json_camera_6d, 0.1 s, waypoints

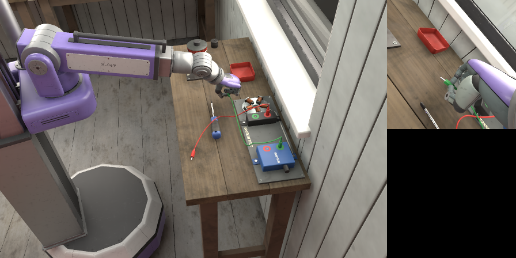R 133 -125 1379, 6 69 72, 90 -35 26, 0, tips 18 38 104, 20 56 103, 7 32 72, -8 29 65, -17 31 58. Camera 950, -6 -69 -72
{"arm": {"position": [0.133, -0.125, 1.379], "rotation": [-0.431, -0.634, 0.643, 0.901, -0.349, 0.260], "gripper": 0.000, "thumb": [0.018, 0.038, 0.104], "index": [0.020, 0.056, 0.103], "middle": [0.007, 0.032, 0.072], "ring": [-0.008, 0.029, 0.065], "little": [-0.017, 0.031, 0.058]}}

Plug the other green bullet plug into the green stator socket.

{"arm": {"position": [0.133, -0.125, 1.379], "rotation": [-0.431, -0.634, 0.643, 0.901, -0.349, 0.260], "gripper": 0.000, "thumb": [0.021, 0.060, 0.086], "index": [0.024, 0.040, 0.091], "middle": [0.007, 0.032, 0.071], "ring": [-0.008, 0.029, 0.064], "little": [-0.016, 0.031, 0.058]}}
